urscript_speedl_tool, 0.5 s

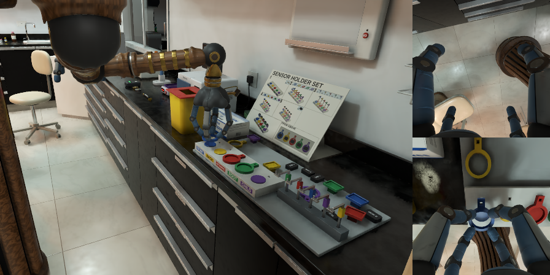R 31 417 1037, 0 100 0, -26 0 -97, 43, tips 0 -29 178, 33 0 178, 0 34 178, -33 0 178. L -486 242 1184, 0 100 0, 90 0 -45, 195, tips 0 110 179, 110 0 179, 0 -110 179, -110 0 179. Base. Camera 506, 1 39 92, 100 -4 0

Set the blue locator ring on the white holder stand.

speedl(in_tool([0.000, 0.000, 0.046, 0.01, 0.00, 0.02]), a=5) # right
rq_move(218) # right
set_thumb([0.000, 0.000, 0.000]) # right
set_index([0.000, 0.000, 0.000]) # right
set_middle([0.000, 0.000, 0.000]) # right
set_ring([0.000, 0.000, 0.000]) # right
speedl(in_tool([0.000, 0.000, 0.000, 0.00, 0.00, 0.00]), a=5) # left
rq_move(0) # left
set_thumb([0.000, 0.000, 0.000]) # left
set_index([0.000, 0.000, 0.000]) # left
set_middle([0.000, 0.000, 0.000]) # left
set_ring([0.000, 0.000, 0.000]) # left
set_base([0.000, 0.000, 0.000])
